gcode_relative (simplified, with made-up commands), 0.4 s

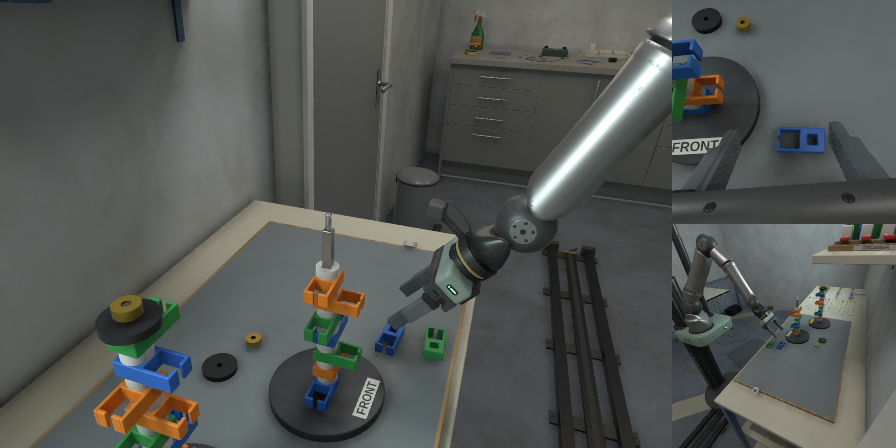R 583 121 111, 67 1 -75, 0 -100 -1, 78. Base. Camera 496 734 566, 27 -84 -46, -95 -32 2

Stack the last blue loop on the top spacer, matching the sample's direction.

G91 G1 X-6.8 Y-11.4 Z-30.5 A0.1 B1.3 C-5.2 S78.1
